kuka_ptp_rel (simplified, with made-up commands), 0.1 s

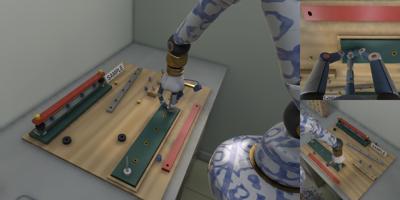R joints 10 29 -13 118 11 35 -92, 435 -146 44, 0 0 -100, 49 87 0, 16, tips 0 -15 147, 15 9 146, -14 8 147. Torso joints 545. Base. Camera 246 485 564, 32 -73 -61, -89 -44 6

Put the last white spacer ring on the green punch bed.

GRIP(16.8)
SET_index({index_x 2.2, index_y 0.1, index_z 0.1})
SET_middle({middle_x -2.0, middle_y 0.1, middle_z 0.0})
